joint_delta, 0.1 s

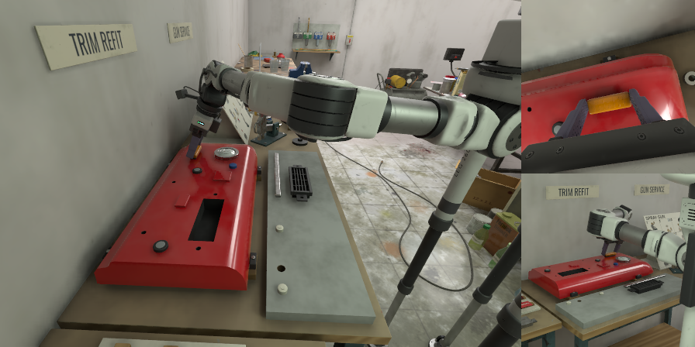R joints -23 98 94 82 102 76 -64, 890 -172 943, 39 3 -92, 6 -100 -1, 70. Torso joints 634. Base. Camera 643 512 1275, 6 -86 -51, -100 -8 3

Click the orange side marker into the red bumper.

R501491508501508492496490 B500500500
